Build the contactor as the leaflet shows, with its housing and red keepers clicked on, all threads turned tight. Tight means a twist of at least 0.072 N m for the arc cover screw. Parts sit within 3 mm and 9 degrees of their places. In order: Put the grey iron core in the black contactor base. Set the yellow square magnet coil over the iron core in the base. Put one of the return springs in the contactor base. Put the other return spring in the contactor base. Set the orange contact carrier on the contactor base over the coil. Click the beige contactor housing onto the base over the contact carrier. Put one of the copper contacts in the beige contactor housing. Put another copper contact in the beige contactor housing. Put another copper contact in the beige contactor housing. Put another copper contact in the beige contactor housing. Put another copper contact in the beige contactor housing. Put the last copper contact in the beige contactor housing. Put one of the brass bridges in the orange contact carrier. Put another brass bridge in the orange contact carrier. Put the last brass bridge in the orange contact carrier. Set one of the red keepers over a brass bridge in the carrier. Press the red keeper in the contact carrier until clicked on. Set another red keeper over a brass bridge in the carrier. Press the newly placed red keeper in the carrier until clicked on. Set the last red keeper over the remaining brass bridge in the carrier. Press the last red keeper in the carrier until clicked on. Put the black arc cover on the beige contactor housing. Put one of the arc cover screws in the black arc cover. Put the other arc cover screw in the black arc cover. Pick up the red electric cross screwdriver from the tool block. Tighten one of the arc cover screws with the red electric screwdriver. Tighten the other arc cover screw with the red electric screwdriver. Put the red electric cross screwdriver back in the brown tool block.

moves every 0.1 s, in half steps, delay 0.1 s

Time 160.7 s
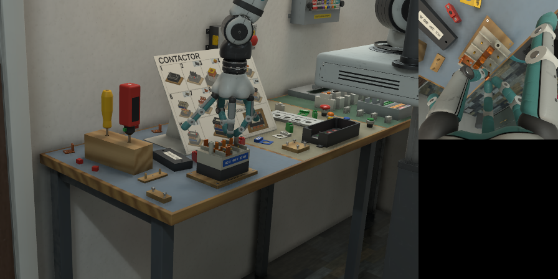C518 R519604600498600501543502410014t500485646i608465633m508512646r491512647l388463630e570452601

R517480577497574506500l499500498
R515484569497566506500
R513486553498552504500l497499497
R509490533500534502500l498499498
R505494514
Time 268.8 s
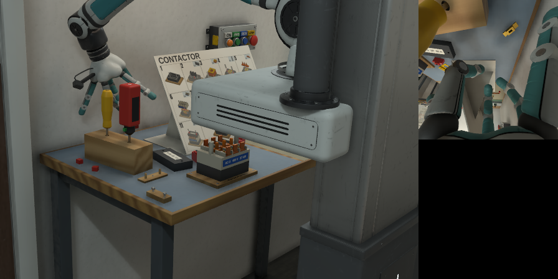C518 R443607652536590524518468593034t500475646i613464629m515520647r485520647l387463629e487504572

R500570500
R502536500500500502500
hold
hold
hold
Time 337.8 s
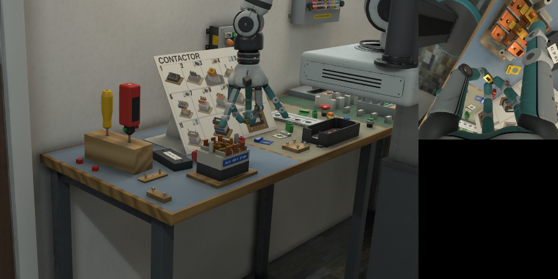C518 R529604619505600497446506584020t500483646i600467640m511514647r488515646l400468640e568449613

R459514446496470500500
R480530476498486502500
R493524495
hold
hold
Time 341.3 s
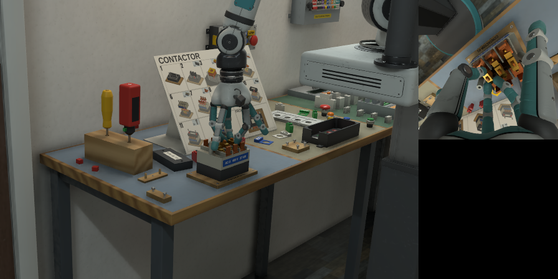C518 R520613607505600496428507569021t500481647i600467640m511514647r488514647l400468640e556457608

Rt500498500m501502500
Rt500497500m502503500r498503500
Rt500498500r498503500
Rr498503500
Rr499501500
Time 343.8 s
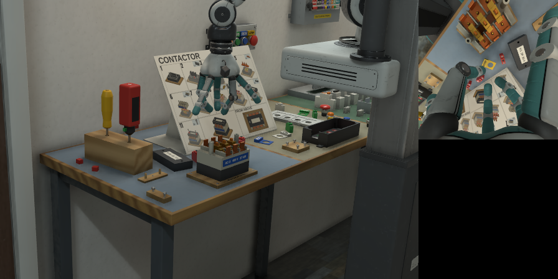C518 R511598625500600500434500575028t500478647i613463629m513517646r486518646l388464629e562447622

hold
hold
hold
hold
hold
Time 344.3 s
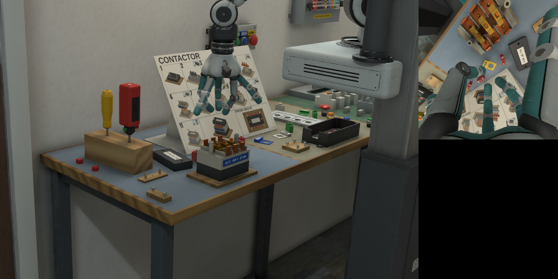C518 R512598624500600500434500575028t500478647i613463629m513517646r486518646l388464629e562447622

hold
R499484530500498500500t500503500m498498500r502498500
R494468561t500505500m497497500r503497500
R488454588500496500500t500505500m497497500
R486448600t500505500m497496500r503497500
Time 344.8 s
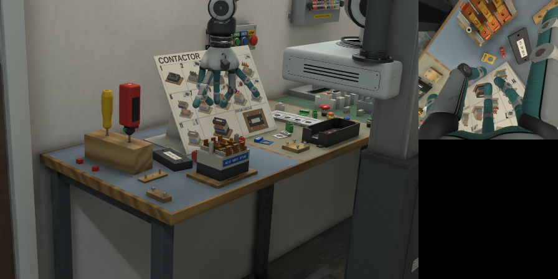C518 R510594633500600500433500574022t500482647i613463629m511516647r488516646l388464629e564446624

R484444606502496498500t500505500m497496500r503496500
R484444608502496496500t500505500m497496500
R480446608500496498500t500504500m497496500r503496500
R480446606m497496500r503496500
R478446607500498498500t500502499m499499499r500499499
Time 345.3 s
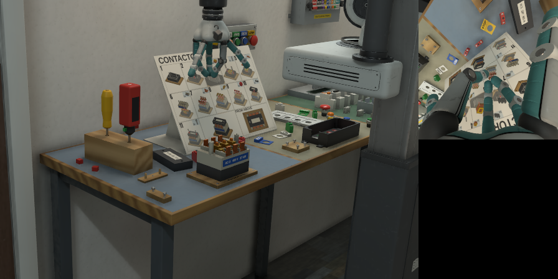C518 R505579662501600499430502572009t500489647i613463629m507510647r492511647l388464629e570444633

R478446607500498498500t500507497i499500501m496495497r503496497l502501502
R476446607t500501500i500500499m499499500r502498500l499500500
R478450603498500498500t500498501
R479464594
R480484586500498500500i502499498
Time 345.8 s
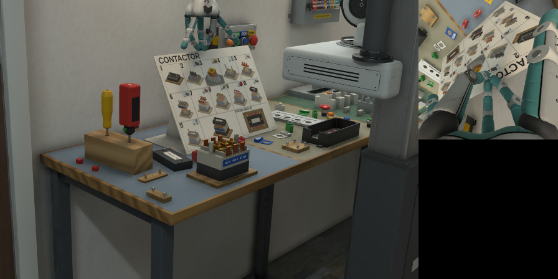C518 R498566690503600497430504571005t500491646i610464632m507508647r493509647l387464629e568447643

R479500576i502499498
R479512570502500500500
R480524564i504499496
R486536560504502500500
R495548553506506503500
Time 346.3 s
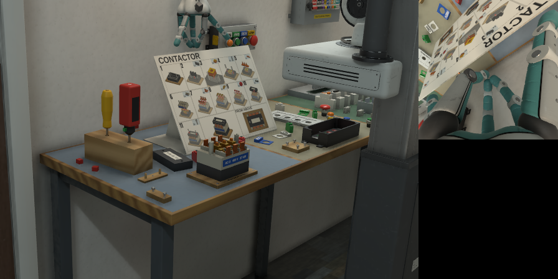C518 R492569710504600497429505571005t500490647i610464632m507508647r493508647l387463629e560456654

R504556544507512505500
R513560535507522507500
R519562530507532507500
R520556524505534506500
R518550518502532504500
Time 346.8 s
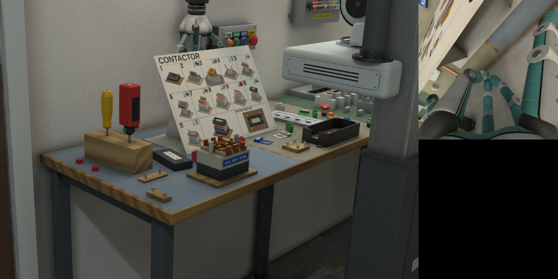C518 R494585721499600502444498583005t500490647i610464632m507508647r493508647l387463629e556463662

R518544516500530500500
R518542516500526498500
R517544514500518498500
R517544510500510496500
R517542510501506494500
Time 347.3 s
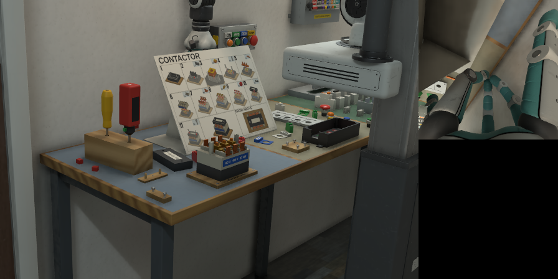C518 R498598725501600502464498593005t500490647i610464632m507508647r493508647l387463629e554470668

R517542510501502494500
R519544508501496494500
R521544506501492494500
R521546508501484494500
R523550512501478494500
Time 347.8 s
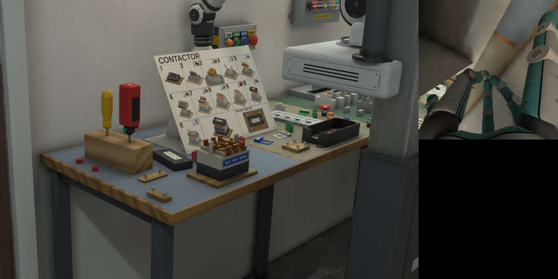C518 R502610727507600503462500592005t500490647i610464632m507508647r493508647l387463629e551477672

R526550516499472494500
R524544518497470494500
R515526513498480496500
hold
hold
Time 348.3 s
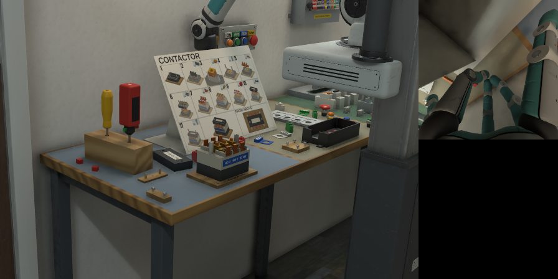C518 R507621731511599504443503582005t500490647i610464632m507508647r493508647l387464629e549485677

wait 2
Ri503499497
Rl510503508
Rl522507516
Rl521507514
Rl517505510
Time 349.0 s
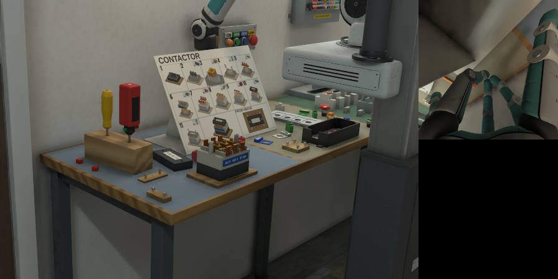C518 R507621731511599504443503582005t500490647i610464631m507508647r493508647l396466637e549485677

Rl510503504
hold
hold
hold
R503508508501486506500
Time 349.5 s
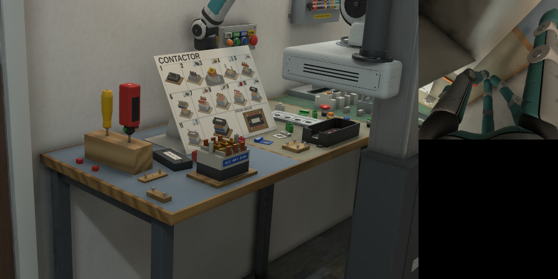C518 R507621731511599504443503582005t500490647i611464631m507508647r493508647l414472646e549485677

R504516516499474512500
R508520517497468514500
R506520518499464514500
R504522518501460514500
R500524518503460514500
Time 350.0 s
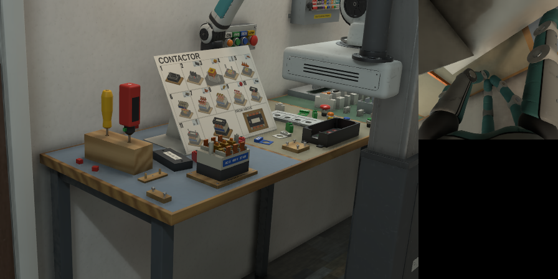C518 R507626735499600504424497565005t500490647i611464631m507508647r493508647l414472646e551487680

R499524514503470510500
R501524508501484506500
R500522502500494502500
R502522498500498500500
R495512490500496500500
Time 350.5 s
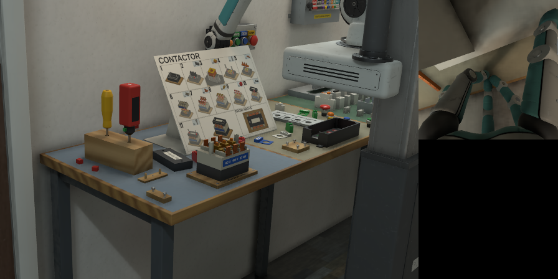C518 R507633738493600505413491549005t500490647i611464631m507508647r493508647l414472646e552491683

R492502485498492498500
R490498481498490498500
R490498479498492498500
R490498479498492498500
R490496479498490498500
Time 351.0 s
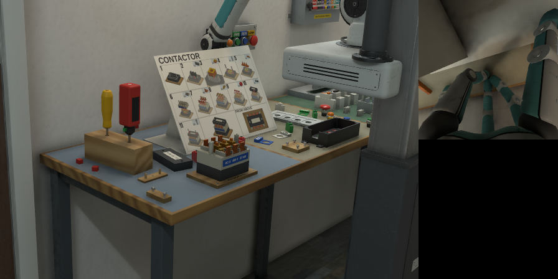C518 R504634733494600503410493543005t500490647i611464631m507508647r493508647l414472646e550493682

R490498479496490498500
R490498481496490498500
R490498481498492498500
R492496483498494498500
R501484494500502498500
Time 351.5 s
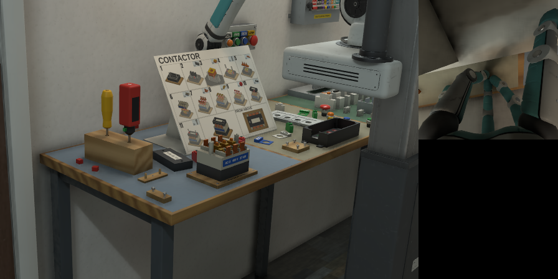C518 R501634728496600500406496535005t500490647i611464631m507508647r493508647l414472646e548492680

R511474509504514498500
R522472524508532495500
R534476535511548493500
R540476540513554493500
R542474542516550494500
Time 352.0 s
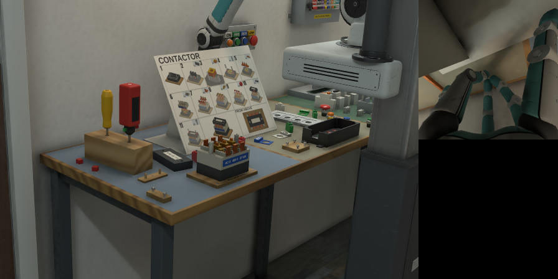C518 R506628733501600506419497558005t500490647i611464631m507508647r493508647l414472646e549489679

R544480540514544497500
R541488534510536499500
R526494522506520501500
hold
R502498500500500500500
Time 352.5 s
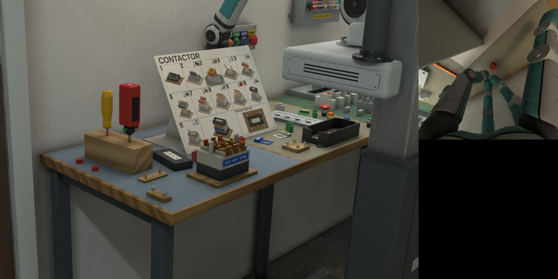C518 R515625742505599514440492580005t500490647i611464631m507508647r493508647l414472646e554486681

hold
hold
R491504487496486500500
R479508474492470501500
R473512466488462501500
